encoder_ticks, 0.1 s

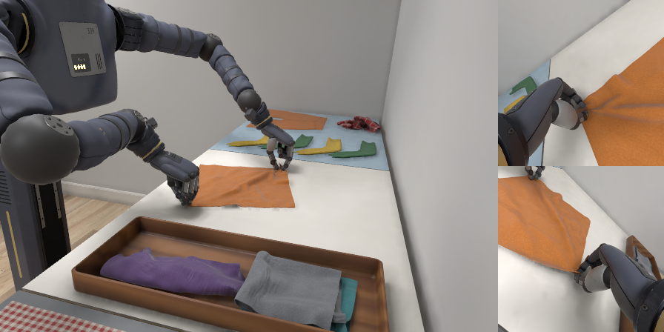R joints 60 28 -106 128 9 -85 97, 369 -9 15, 6 7 -100, 97 24 7, 0, tips 16 42 123, 17 52 124, 7 45 63, -10 43 56, -22 42 51. L joints 73 65 -104 107 32 -45 81, 534 312 14, 3 -7 -100, -99 -13 -2, 0, tips 15 -36 123, 17 -56 124, 7 -44 67, -10 -41 60, -21 -40 54. Torso joints 657. Base. Camera 725 -741 401, -25 91 -34, 96 28 4
2731,2365,848,3501,2156,1082,3148,0,16,42,123,17,52,124,7,45,63,-10,43,56,-22,42,51,2878,2784,862,3261,2409,1538,2965,0,15,-36,123,17,-56,124,7,-44,67,-10,-41,60,-21,-40,54,657,0,0,2048

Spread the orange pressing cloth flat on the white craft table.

2731,2365,848,3499,2157,1084,3147,0,17,53,119,19,41,119,7,45,63,-10,43,56,-22,42,51,2885,2763,861,3229,2434,1561,2930,2,15,-34,124,16,-58,125,7,-44,70,-10,-41,63,-21,-40,55,656,0,0,2048
